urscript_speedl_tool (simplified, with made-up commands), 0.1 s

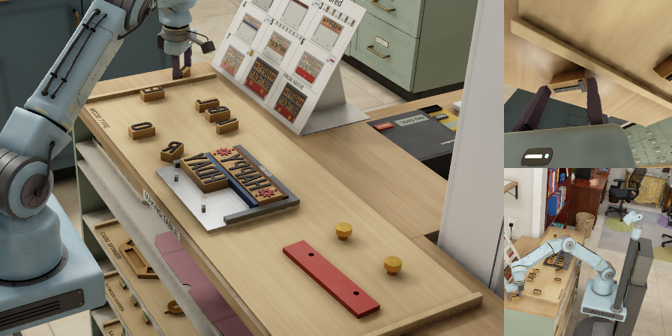R -160 832 1863, 0 100 0, -33 0 -94, 60. Camera 860, 1 51 86, 100 -3 0

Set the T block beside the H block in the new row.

speedl(in_tool([0.000, 0.000, 0.003, 0.00, 0.00, 0.00]), a=5)
rq_move(185)
